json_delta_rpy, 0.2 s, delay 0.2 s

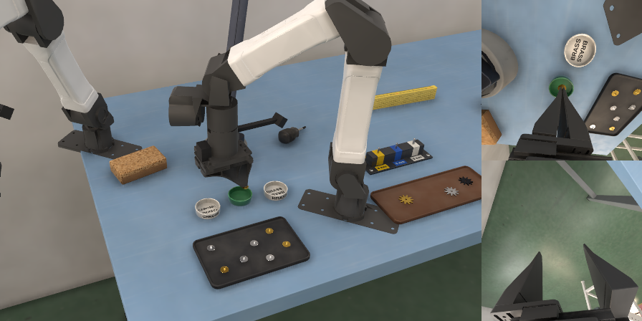R 398 -294 121, 6 2 -100, -7 100 2, 75. L 104 89 42, 1 1 -100, 68 74 1, 2. Camera 875 401 694, -75 -31 -58, -38 92 0

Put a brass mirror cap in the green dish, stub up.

{"left": {"position": {"x": 0.4, "y": 0.4, "z": -7.8}, "rotation": {"roll": -0.3, "pitch": 0.1, "yaw": 0.3}, "grip": 0.00}}
